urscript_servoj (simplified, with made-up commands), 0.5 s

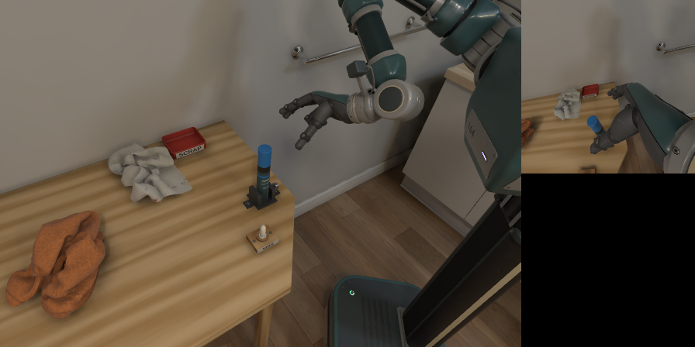R joints 113 20 -123 143 -128 107 31, 436 -65 1030, 70 26 -67, 34 -94 -1, 96, tips 15 -12 123, 24 105 124, 6 106 125, -10 40 67, -22 39 60. Torso joints 704. Base. Camera 435 525 1469, 8 -70 -71, -99 -15 4
servoj([1.9728, 0.3463, -2.1517, 2.4953, -2.2299, 1.8719, 0.5326])
rq_move(0)
set_thumb([0.015, -0.012, 0.123])
set_index([0.024, 0.105, 0.124])
set_middle([0.006, 0.106, 0.125])
set_ring([-0.010, 0.040, 0.067])
set_little([-0.022, 0.039, 0.060])
set_torso([0.704])
set_base([0.000, 0.000, 0.0000])

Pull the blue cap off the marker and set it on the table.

servoj([1.9193, 0.2619, -2.2787, 2.4817, -2.2995, 1.8527, 0.6639])
rq_move(77)
set_thumb([0.015, 0.008, 0.124])
set_index([0.024, 0.084, 0.125])
set_middle([0.006, 0.086, 0.125])
set_little([-0.021, 0.039, 0.060])
set_base([0.000, 0.000, -0.0004])
